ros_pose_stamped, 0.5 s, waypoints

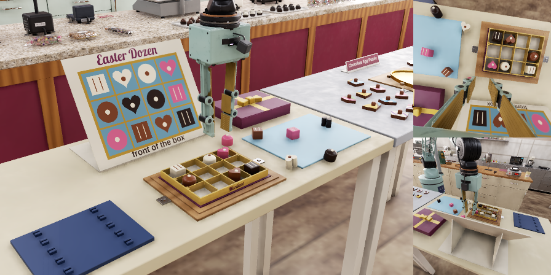R 825 -512 78, 1 0 -100, 100 -1 1, 42. Base. Camera 1464 247 503, -56 -71 -42, -78 62 0
pose: {position: {x: 0.8254, y: -0.5122, z: 0.0775}, orientation: {x: 0.709, y: 0.705, z: 0.005, w: 0.005}}
gripper: {position: 0.0424}
base: {forward: 0.0000, left: 0.0000, turn_left: 0.000}

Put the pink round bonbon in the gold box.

pose: {position: {x: 0.7800, y: -0.5286, z: 0.0673}, orientation: {x: 0.709, y: 0.705, z: 0.000, w: -0.001}}
base: {forward: 0.0002, left: 0.0001, turn_left: 0.000}
